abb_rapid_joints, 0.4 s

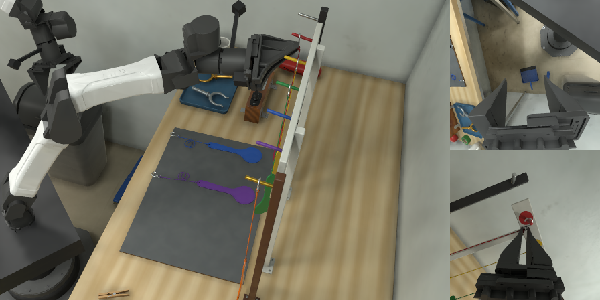R joints -14 36 52 -5 119 111, 687 -504 490, 73 -68 11, -36 -24 90, 9. L joints 35 8 117 42 71 75, 279 34 111, -1 -38 -92, -62 73 -30, 75. Camera 136 -1046 1080, 37 51 -78, 84 -54 4
T_ROB_R: MoveAbsJ [-13.9,36.2,51.5,-5.1,119.0,111.1], vmax, fine, tool0;
T_ROB_R: g_MoveTo 9.1;
T_ROB_L: MoveAbsJ [34.6,8.2,116.9,42.0,71.4,74.9], vmax, fine, tool0;
T_ROB_L: g_MoveTo 75.0;

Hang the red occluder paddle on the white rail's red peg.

T_ROB_R: MoveAbsJ [-14.6,38.5,48.2,-3.9,118.3,111.3], vmax, fine, tool0;
T_ROB_R: g_MoveTo 0.0;
